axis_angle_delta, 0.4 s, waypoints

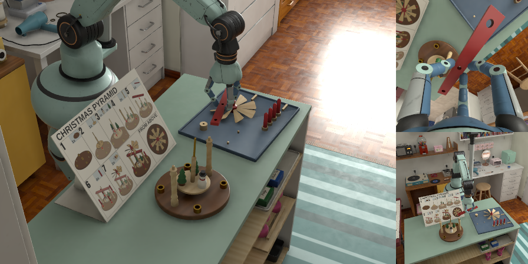R 562 -77 241, -1 0 -100, 98 19 -1, 26, tips 0 -24 147, 15 12 144, -15 12 145. Base. Camera 1097 -1313 1114, -36 72 -59, 89 45 0

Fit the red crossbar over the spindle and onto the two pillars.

position: -1.4 -15.9 -0.5; rotation: -0.01 0.00 -1.00 20.4; gripper: 1.1; thumb: 0.0 0.5 -0.2; index: 0.0 -0.3 -0.1; middle: 0.0 -0.3 -0.1
base: 0.0 0.0 0.0
